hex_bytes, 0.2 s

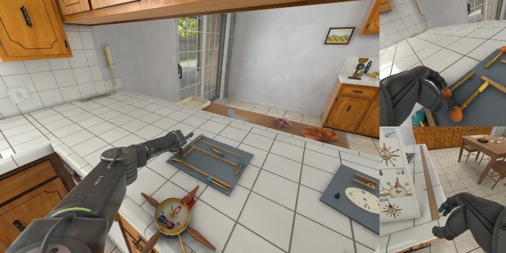R 668 461 -269, -42 79 45, 90 31 30, 32, tips 13 17 104, 20 61 105, 5 62 106, -8 34 55, -18 32 50. L -61 545 713, 28 93 25, 66 0 -75, 29, tips 13 -18 104, 20 -60 105, 5 -60 105, -8 -34 56, -18 -33 50. Base. Head 37 29. Camera 573, 0 48 88, 100 0 0

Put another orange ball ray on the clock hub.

800800800800800800996800800800800800800800800800800800800800800800800800800800800800A35800800800800800800800800800800800800800800800800800800800800
